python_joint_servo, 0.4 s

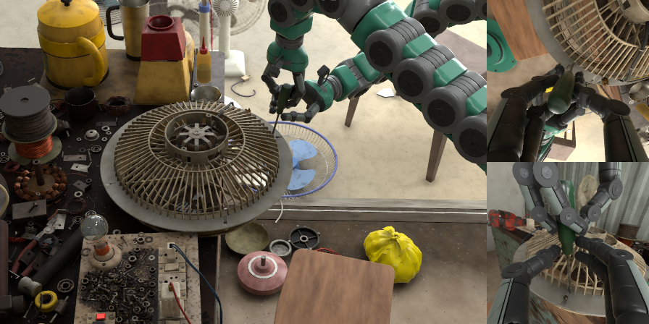R joints 30 20 -18 23 128 31 -72, 779 -53 147, 49 87 6, 85 -49 17, 19, tips 0 -19 146, 12 18 147, -12 17 147. L joints -8 25 -7 -2 4 37 -164, 778 -54 186, 3 -1 -100, 99 -15 3, 1, tips 0 12 144, 12 -19 146, -12 7 141. Camera 435 1195 1163, 24 -70 -67, -94 -35 3
right.servo_j([0.522, 0.358, -0.322, 0.397, 2.237, 0.547, -1.251])
right.gripper.move(0.019)
right.move_thumb(0.000, -0.019, 0.146)
right.move_index(0.012, 0.018, 0.147)
right.move_middle(-0.012, 0.017, 0.147)
left.servo_j([-0.148, 0.430, -0.130, -0.031, 0.075, 0.645, -2.864])
left.gripper.move(0.001)
left.move_thumb(0.000, 0.012, 0.144)
left.move_index(0.012, -0.019, 0.146)
left.move_middle(-0.012, 0.007, 0.141)

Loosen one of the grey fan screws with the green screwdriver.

right.gripper.move(0.008)
right.move_thumb(0.000, -0.014, 0.145)
right.move_index(0.012, 0.017, 0.147)
right.move_middle(-0.012, 0.007, 0.146)
left.gripper.move(0.000)
left.move_thumb(0.000, -0.008, 0.135)
left.move_index(0.012, 0.010, 0.132)
left.move_middle(-0.012, 0.015, 0.136)
